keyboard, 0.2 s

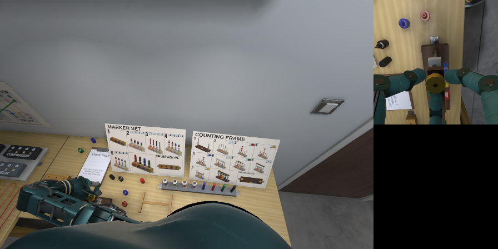R -415 752 184, 0 100 -1, -63 -1 -78, 30, tips 0 -25 152, 20 11 151, -19 11 151. Base. Head 25 52. Camera 1706, 0 79 62, 100 0 0

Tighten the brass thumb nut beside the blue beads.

> d1 q25 z3 thumb 0 -1 0 index 1 1 1 middle -3 2 0
